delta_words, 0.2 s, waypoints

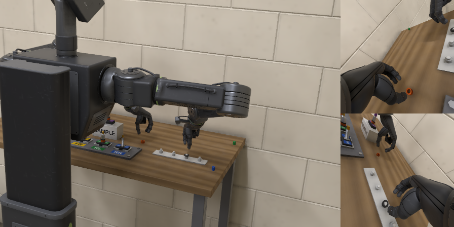R 104 641 1575, 0 100 0, -15 0 99, 31, tips 13 17 104, 20 61 105, 5 61 105, -8 34 56, -18 33 50. L -77 652 1723, 0 100 0, -78 0 -62, 30, tips 13 -18 105, 20 -60 105, 5 -60 105, -9 -34 55, -18 -33 50. Base. Camera 1567, 2 31 95, 100 -5 0

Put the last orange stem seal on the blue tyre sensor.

R right 0 tipaway 0 open 1t500500500m500500500r500500500l501500500 L down 4 close 1t500500500i500500500m500500500r500500500l500500500 B500500500
